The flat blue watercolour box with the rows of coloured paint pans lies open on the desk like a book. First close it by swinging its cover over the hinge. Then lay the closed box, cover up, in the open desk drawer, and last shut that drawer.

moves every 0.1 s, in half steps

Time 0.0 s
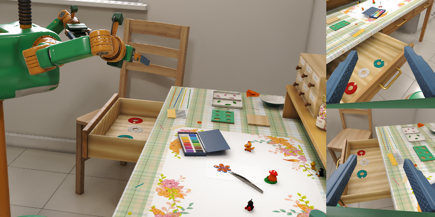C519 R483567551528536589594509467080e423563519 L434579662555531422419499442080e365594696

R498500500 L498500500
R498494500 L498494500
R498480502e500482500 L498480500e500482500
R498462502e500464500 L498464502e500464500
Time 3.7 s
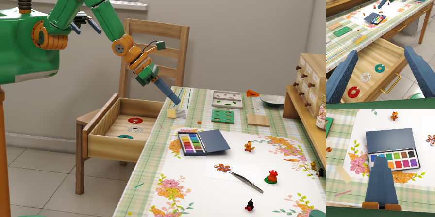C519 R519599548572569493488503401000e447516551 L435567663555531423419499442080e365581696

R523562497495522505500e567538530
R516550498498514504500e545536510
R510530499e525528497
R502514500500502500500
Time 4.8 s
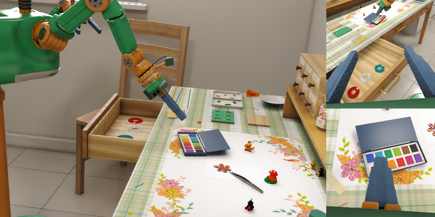C519 R524610548569571484477500403000e458524554 L435567662555531422419499442080e365581696

Re497502492
R496498498e493508473
Re489514458
Re488520452
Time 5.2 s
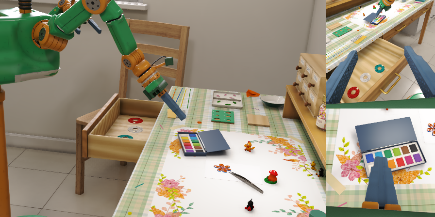C519 R524609548569571484477500403000e456525549 L434567663555531422419499442080e365581696

Re486526450
R498500500e484532448
R496500500e482540447
R496502500500500502500e484544452
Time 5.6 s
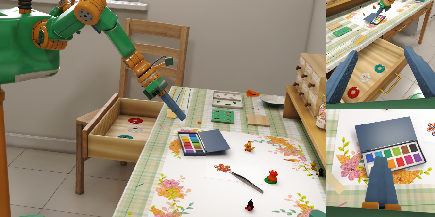C519 R524609548569571484477500403000e453531538 L435567662555531422419499442080e365581696

Re485546458
Re485552460
R498500502e486550466
Re491550475
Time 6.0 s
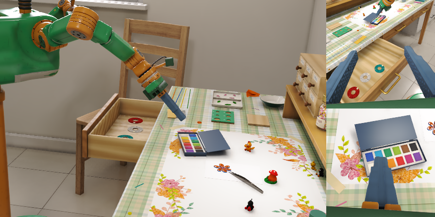C519 R524610548569571484477500403000e449541530 L435567662555531422419499442080e365581696

Re492544481
R498498502
hold
hold
